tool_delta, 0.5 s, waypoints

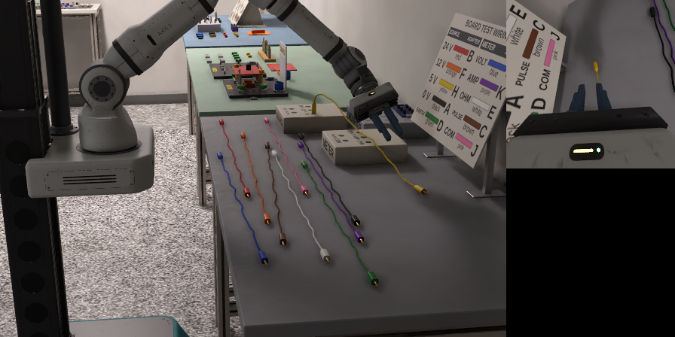R 332 479 1692, 41 63 -67, -91 37 -21, 20. Base. Camera 590, 0 32 95, 100 1 0

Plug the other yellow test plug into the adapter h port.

R510510613482502459500 B500500500
